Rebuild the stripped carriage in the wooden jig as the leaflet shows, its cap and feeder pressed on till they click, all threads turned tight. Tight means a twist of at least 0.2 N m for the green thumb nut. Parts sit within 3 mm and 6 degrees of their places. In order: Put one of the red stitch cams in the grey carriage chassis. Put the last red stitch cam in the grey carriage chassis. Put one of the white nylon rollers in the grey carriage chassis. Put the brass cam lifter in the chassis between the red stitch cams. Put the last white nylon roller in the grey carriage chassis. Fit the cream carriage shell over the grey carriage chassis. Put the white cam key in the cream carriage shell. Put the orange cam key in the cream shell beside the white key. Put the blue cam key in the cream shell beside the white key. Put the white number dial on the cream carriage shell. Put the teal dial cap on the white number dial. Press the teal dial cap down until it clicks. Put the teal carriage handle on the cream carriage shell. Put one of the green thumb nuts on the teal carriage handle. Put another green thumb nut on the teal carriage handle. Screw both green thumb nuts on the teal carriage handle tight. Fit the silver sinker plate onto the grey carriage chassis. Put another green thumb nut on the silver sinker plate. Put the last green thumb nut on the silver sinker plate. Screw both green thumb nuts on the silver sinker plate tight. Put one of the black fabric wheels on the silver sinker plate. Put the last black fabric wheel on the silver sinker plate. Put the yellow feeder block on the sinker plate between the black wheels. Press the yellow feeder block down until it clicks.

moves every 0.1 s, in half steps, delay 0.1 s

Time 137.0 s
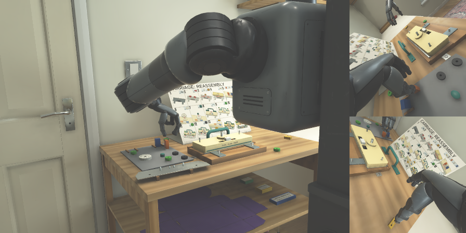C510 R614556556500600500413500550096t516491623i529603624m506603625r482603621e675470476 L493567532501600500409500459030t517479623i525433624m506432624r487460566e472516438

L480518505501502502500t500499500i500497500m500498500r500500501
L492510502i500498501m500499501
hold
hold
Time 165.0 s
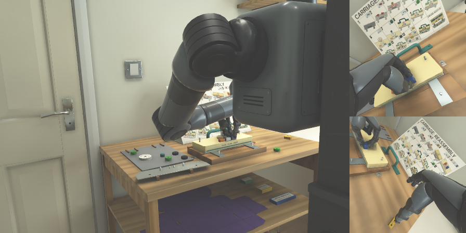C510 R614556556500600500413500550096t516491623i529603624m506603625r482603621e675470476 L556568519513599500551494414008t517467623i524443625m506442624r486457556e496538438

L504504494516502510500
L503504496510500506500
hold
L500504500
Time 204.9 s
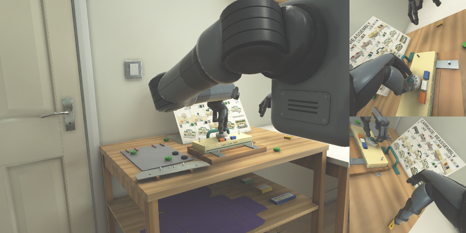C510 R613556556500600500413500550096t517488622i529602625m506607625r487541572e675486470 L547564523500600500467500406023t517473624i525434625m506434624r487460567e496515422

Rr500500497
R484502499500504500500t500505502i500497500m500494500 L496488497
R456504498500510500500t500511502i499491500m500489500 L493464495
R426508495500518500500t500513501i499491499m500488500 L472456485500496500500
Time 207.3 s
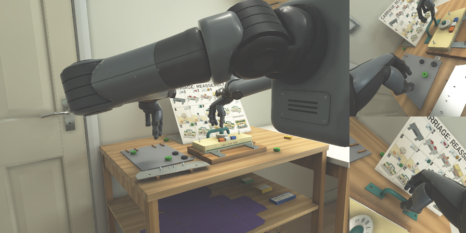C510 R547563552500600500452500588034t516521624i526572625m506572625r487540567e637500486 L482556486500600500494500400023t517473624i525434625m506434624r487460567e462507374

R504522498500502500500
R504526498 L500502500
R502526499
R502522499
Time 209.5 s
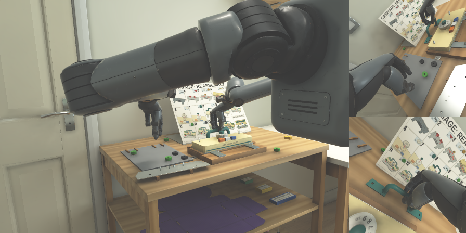C510 R547570552500600500453500588009t517535623i525561625m506561624r487540564e636504486 L482556486500600500494500400023t517473624i525434625m506434624r487460567e462507374

Rr500500497
Rr500500497
Rr500500497
hold
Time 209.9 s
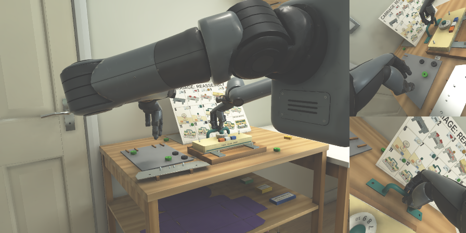C510 R547570552500600500453500588009t517536623i525561625m506561624r487540561e636504486 L482556486500600500494500400023t517473624i525434625m506434624r487460567e462507374

R500494500r500501498
R500482500
R500468500
R500456500r500501499
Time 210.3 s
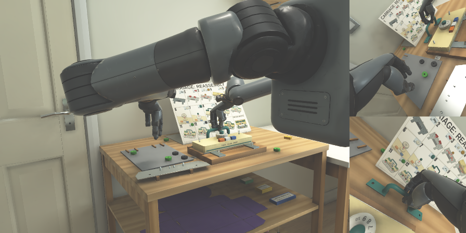C510 R547568552500600500453500588009t517536623i525561625m506561624r487541558e637503486 L482556486500600500494500400023t517473624i525434625m506434624r487460567e462507374

R499442494
R497428481e519460502
R496434457500498500500e527460500
R495456424e532470497
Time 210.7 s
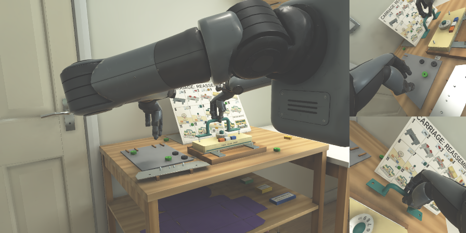C510 R547556550500600500453500588009t517536623i525561625m506561624r487542557e639497486 L482556486500600500494500400023t517473624i525434625m506434624r487460567e462507374

R494480409497498499500e531480495
R494494413497496499500 Le498494501
R495504428
R494512449498498501500
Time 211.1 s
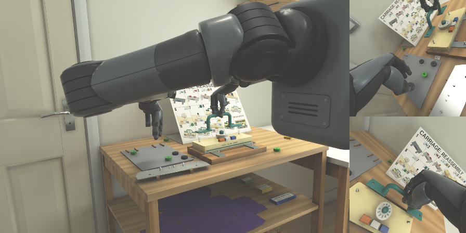C510 R546549533500600500451500587009t517536623i525561625m506561624r487542557e646493485 L482556485500600500494500400023t517473624i525434625m506434624r487460567e462508373

R498516470
hold
hold
hold
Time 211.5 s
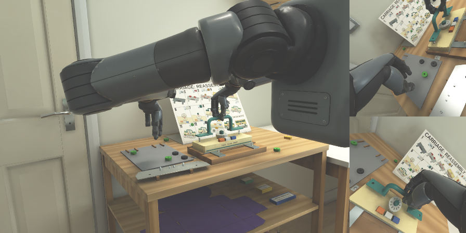C510 R545551526499600500450500587009t517536623i525561625m506561624r487542557e647494485 L482556486500600500494500400023t517473624i525434625m506434624r487460567e462507374

hold
R501506497505500502500
R502508495509502504500
R504508496506502504500
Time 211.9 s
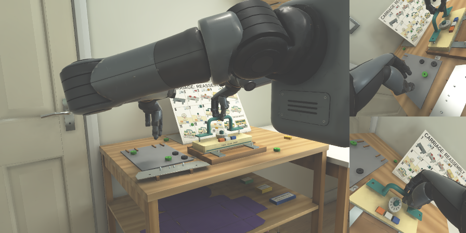C510 R545551525498600502451498587009t517536623i525561625m506561624r487542557e648494485 L482556486500600500494500400023t517473624i525434625m506434624r487460567e462507374

R501504497504500503500
hold
hold
hold
hold
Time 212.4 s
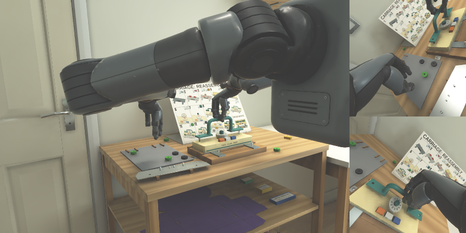C510 R546552525497600504451495587009t517536623i525561625m506561624r487542557e649495484 L482556486500600500494500400023t517473624i525434625m506434624r487460567e462507374

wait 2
R499504498
R499506498
R500510500
R500510500
R502512499
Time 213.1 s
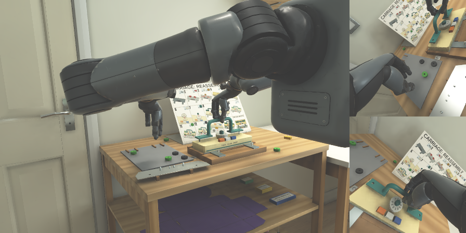C510 R545553525497600504451495587009t517536623i525561625m506561624r487542557e649496484 L482556486500600500494500400023t517473624i525434625m506434624r487460567e462507374

R502512499
R500518500
R500522500
R500516500
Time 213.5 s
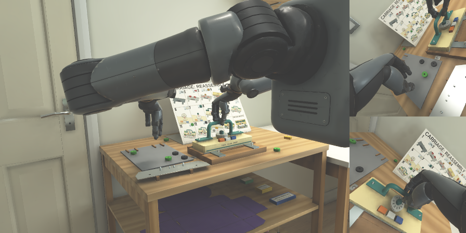C510 R545556525497600504451495587009t517536623i525561625m506561624r487542557e649497484 L482556486500600500494500400023t517473624i525434625m506434624r487460567e462507374

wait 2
Rt502515495i499491497m500492497
Rt501500500i500499500m500499500
Rt500499500i500501500m500501500
Rt500499500i500502500m500502500
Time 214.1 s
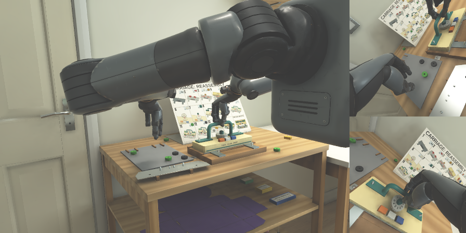C510 R545557525497600504451495587010t517535624i525561625m506561625r487542557e648498484 L482556485500600500494500400023t517473624i525434625m506434624r487460567e462507374

Rt500499500i500502500m500502500
Rt500498500i500503500m500503500
Rt500495500i500504500m500504500r500499503
Rt500495500i500502500m500502500r500499505
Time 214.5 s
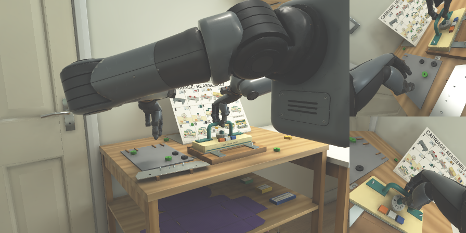C510 R545557525497600504451495587015t517533624i525564625m506564625r487542557e648498484 L482556486500600500494500400023t517473624i525434625m506434624r487460567e462507374

Rr500499505
Rr500499506
hold
Rr500500503
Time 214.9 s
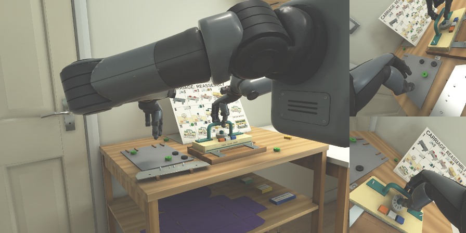C510 R545557525497600504451495587022t517528624i525566625m506566625r487540563e648498484 L482556486500600500494500400023t517473624i525434625m506434624r487460567e462507374

hold
Rr500500501
hold
R503488501 L504512504500498500500t500504500i500495500m500495500
R504460503 L514530515500494500500t500505500
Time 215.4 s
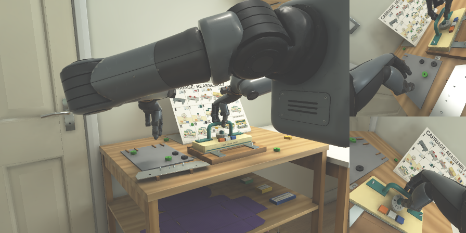C510 R546557525497600504451495587022t517528624i525566625m506566625r487540567e648498484 L482556486500600500494500400023t517473624i525434625m506434624r487460567e462507374

R523448511500496500500 L523546524500492500500m500496500
R553456525497488499500 L531558529500490500500
R579476536497482499500 L531560531500490500500
R591500542497480499500 L530554528501492502500
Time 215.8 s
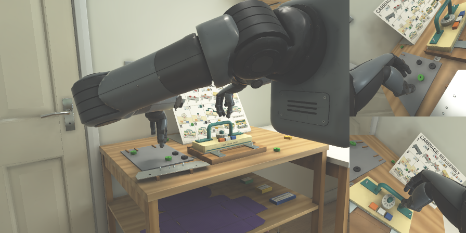C510 R551548527497600504447495585022t517528624i525566625m506566625r487540567e654492483 L486565490500600500500500400032t517478624i526429625m506429625r487460567e464513379

R594514544497478499500 L522544520501494502500
R594518544497478499500e555468467 L513538512500496500500
R594516544499480498500e545464468 L505526506
R594516544499480498500 L501512502e499498503
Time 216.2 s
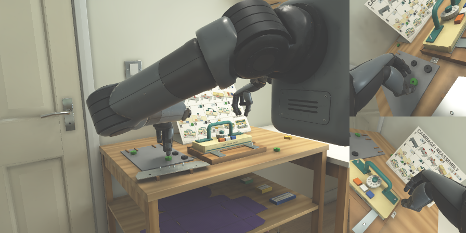C510 R574549538497600502433497574022t517528624i525566625m506566625r487540567e668487476 L491575495500600499505499400032t517478624i526429625m506429625r487460567e469520384

R594516544499480498500
R594514544499478498500
R595520542498478496500
R594516544498478496500
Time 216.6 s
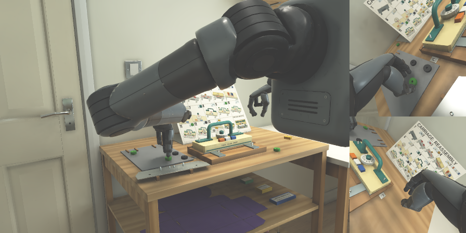C510 R594553548498600501422498563022t517528624i525566625m506566625r487540567e674481471 L491576495500600499505499400032t517478624i526429625m506429625r487460567e469520384

R587516539498480496500
R575514534499482498500
R553510525500486500500
R523504511
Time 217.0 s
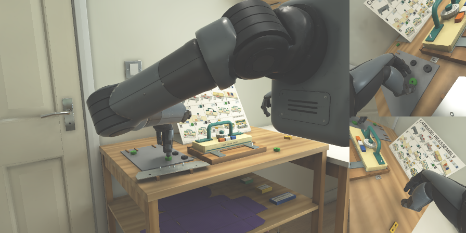C510 R612556556500600500414500552022t517528624i525566625m506566625r487540567e675483470 L491576495500600500505500400032t517478624i526429625m506429625r487460567e469520384

R505502502
hold
hold
L497516499
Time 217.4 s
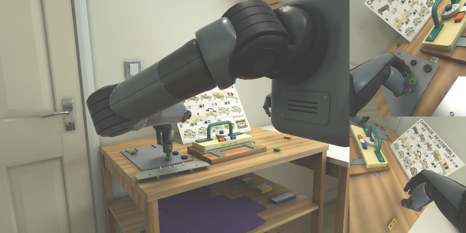C510 R613556557499600500413500550022t517528624i525566625m506566625r487540567e675484471 L491576495500600500505500400032t517478624i526429625m506429625r487460567e469520384

L496530500
L497532499
L497524499
L499514498
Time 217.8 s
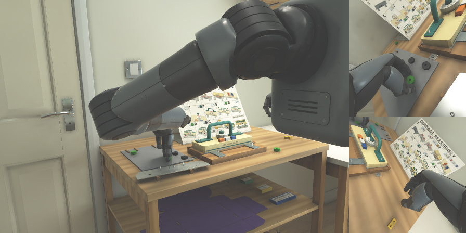C510 R613556557500600500413500550022t517528624i525566625m506566625r487540567e675484471 L491581495500600499505499400032t517478624i526429625m506429625r487460567e470522384

L500506500
hold
Li500500499
Lt500495500i500504500m500503500
Lt500493500i499506500m500505500
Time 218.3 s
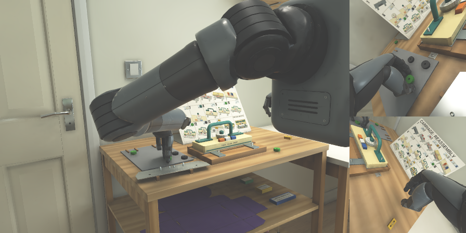C510 R613556557500600500413500550022t517528624i525566625m506566625r487540567e675484471 L490581495500600500505500400032t517478624i526429625m506429625r487460567e470522384

Lm500505500
Lt500493499i499506500m500505500
Lt500493499i499506500m500505500
L499504503502498499500i500504500m500505500
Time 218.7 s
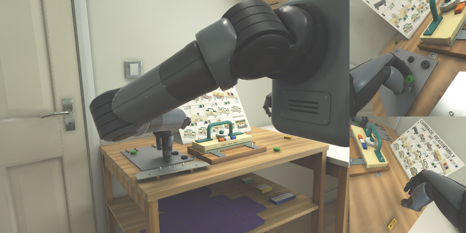C510 R614556556500600500413500550022t517528624i525566625m506566625r487540567e675484471 L491581495500600499505499400022t516474624i525436625m506435625r487460567e470522384

Lt501499499i500501499m500505500
Lm500505500
L500504500t501495499i500505499m500501499
Lt501490499i499507499m500501499r500500499
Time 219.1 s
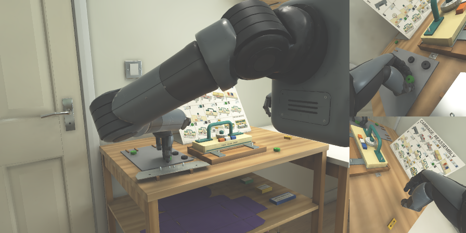C510 R613556557500600500413500550022t517528624i525566625m506566625r487540567e675484471 L490581495501600500506500400020t516474623i525436625m506440625r487460567e470523384

Lt501486497i499508498m500503498r500500497
Li499508498
Lm500504498r500500497
Lr500500497
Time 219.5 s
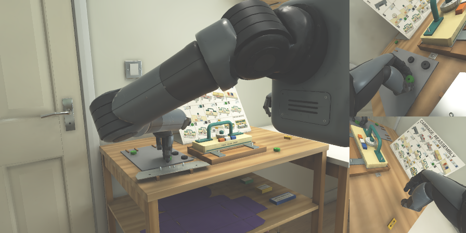C510 R614556556500600500413500550022t517528624i525566625m506566625r487540567e675484471 L491581495501600500506500400018t515473624i525437625m506440624r487460564e470523384

Lr500500497
hold
Lr500500497
hold
L500494500
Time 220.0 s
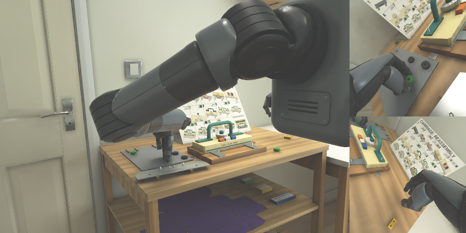C510 R614556556500600500413500550022t517528624i525566625m506566625r487540567e675484471 L491581495501600500506500400017t515473624i525437625m506440624r487460560e470523384

L501482502t503487497r500499498
L511474508
L525474514500502500500
L543472523i499509497r500498499
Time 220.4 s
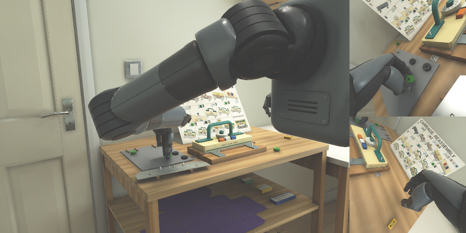C510 R613556557500600500413500550022t517528624i525566625m506566625r487540567e675484471 L491578496501600500506500400018t516472624i525437626m506440624r487459557e470522385

L554468531498504501500
L564462537
L570458541500504500500e519484555
L575456543501504502500e523480558
